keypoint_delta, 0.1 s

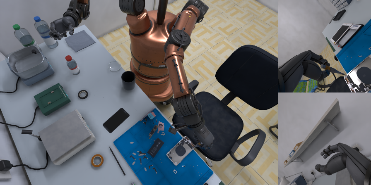R -251 410 446, 49 -15 -86, -87 -12 -48, 29, tips 13 18 105, 20 60 105, 5 60 105, -9 34 55. L 276 675 118, 17 98 -9, -69 19 70, 5, tips 7 -30 102, 18 -47 105, 5 -49 106, -8 -26 62. Camera 793, 3 88 47, 100 -3 0

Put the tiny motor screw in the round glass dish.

R500500500504501502496500498t500500500i500500500m500500500r500500500 L500503507505498490502499503t502494498i499504498m500503499r500500500
